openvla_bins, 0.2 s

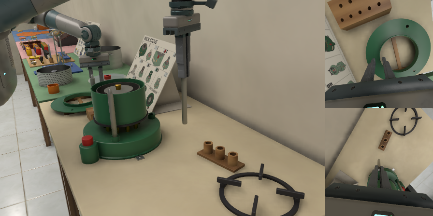R 63 -103 882, 5 93 36, -56 33 -76, 8. L -296 -81 1377, 5 93 37, -96 14 -24, 26. Base. Camera 1274, -5 -93 -37

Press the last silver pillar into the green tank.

103 116 152 128 128 128 0 128 128 128 128 128 128 53 128 128 128
